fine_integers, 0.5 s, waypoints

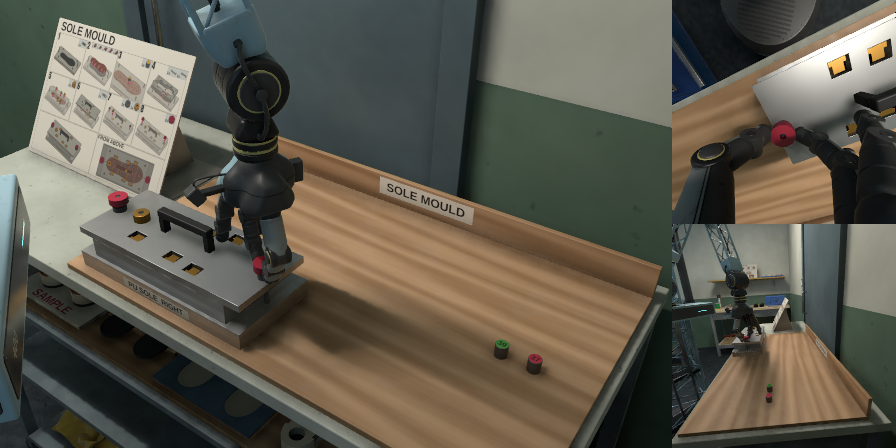R 474 182 121, 0 0 -100, -14 99 0, 26, tips 0 -27 175, 30 99 175, 0 23 177, -30 95 176. Base. Camera 314 -640 729, 26 79 -55, 95 -32 0
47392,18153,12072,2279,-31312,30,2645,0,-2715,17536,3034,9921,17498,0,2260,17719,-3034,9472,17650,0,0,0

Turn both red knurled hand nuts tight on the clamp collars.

47184,18378,13926,2241,-31308,41,4590,0,-3823,17540,3034,11021,16798,0,3477,17761,-3034,10871,16950,-15,6,-2
